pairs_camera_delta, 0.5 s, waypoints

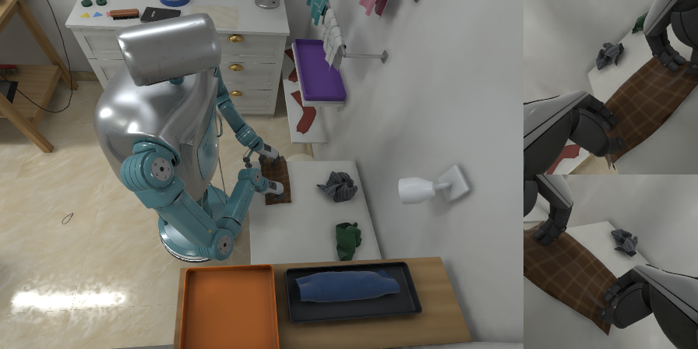R 44 95 1178, -8 51 86, 99 -1 10, 13, tips 15 33 124, 21 61 125, 4 61 125. L 29 -47 1259, -7 51 86, -100 2 -9, 25, tips 15 -26 125, 21 -66 125, 4 -66 125. Base. Camera 1079, 8 -51 -86

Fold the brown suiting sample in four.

R: position x=+2 y=-17 z=-30 grip=+10 thumb thumb_x=+0 thumb_y=-5 thumb_z=+0 index index_x=+0 index_y=+5 index_z=+0 middle middle_x=+0 middle_y=+5 middle_z=+0 | L: position x=+2 y=-23 z=-26 grip=-1 thumb thumb_x=+0 thumb_y=-1 thumb_z=+0 index index_x=+0 index_y=+0 index_z=+0 middle middle_x=+0 middle_y=+0 middle_z=+0 | base forward=+0 left=+0 turn_left=+0.0
